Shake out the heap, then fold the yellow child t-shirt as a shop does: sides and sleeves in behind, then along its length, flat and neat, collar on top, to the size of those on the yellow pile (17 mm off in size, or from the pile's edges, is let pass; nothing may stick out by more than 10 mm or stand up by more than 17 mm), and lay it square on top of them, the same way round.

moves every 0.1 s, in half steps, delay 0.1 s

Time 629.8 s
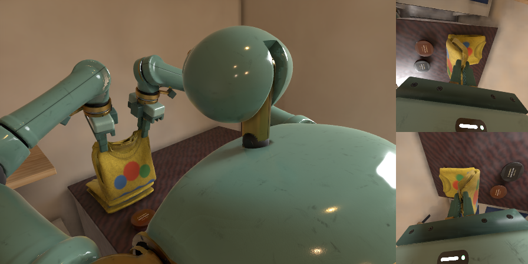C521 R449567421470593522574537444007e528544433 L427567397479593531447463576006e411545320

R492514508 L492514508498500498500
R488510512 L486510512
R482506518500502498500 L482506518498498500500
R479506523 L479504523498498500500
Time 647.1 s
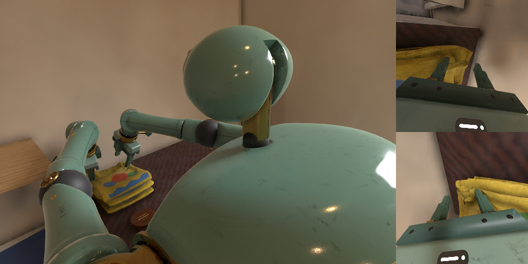C521 R414606458459585532567552448058e505568417 L390605435469585543450447569058e430566343

hold
hold
hold
hold
R504500496502500502464 L504500498500500500463
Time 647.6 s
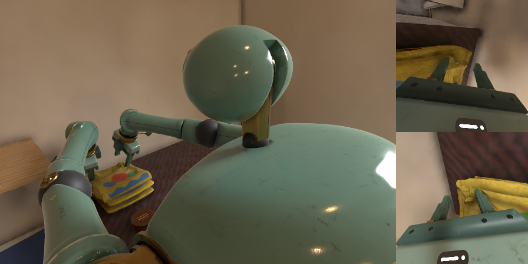C521 R414605458458585532567553448058e505567417 L390605435469585543450447569058e430566343

R506504494 L506504494502500502500
R508506492502500502500 L508506492
R508504492 L506506490502500502500
R506504494502500502500 L506504494
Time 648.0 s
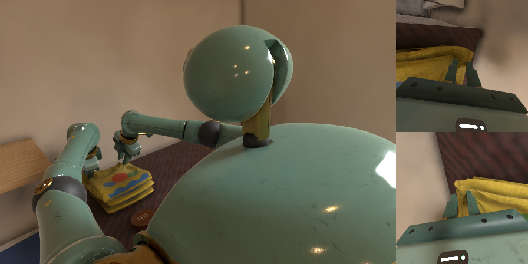C521 R415606457458584533566554448022e507570420 L391606434468584544451446568021e427569341

R504506496 L504506494502498500500
R502506494500500502500 L502506494502500500500
R502504496500500502500 L500506494502500502500
R498502500502500502500 L494506496
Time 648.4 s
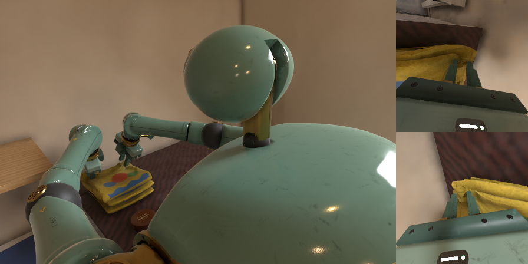C521 R416607456456583534566555449022e510572422 L393607434468583545451445568021e425571339

R494500502 L490502500502500500500
R492500504 L488502502
R490500504 L488502504502498500500
R490500506502500502500 L488500504
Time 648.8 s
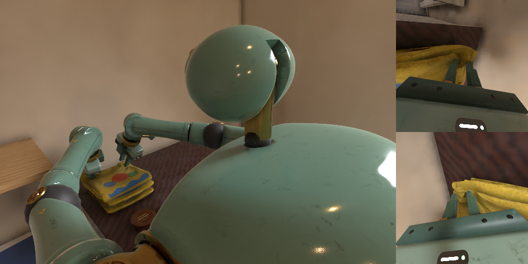C521 R416608457456583535565556449022e510572421 L392608434467583546452443567021e425572338

R490500506 L488500504
hold
L494500502
hold
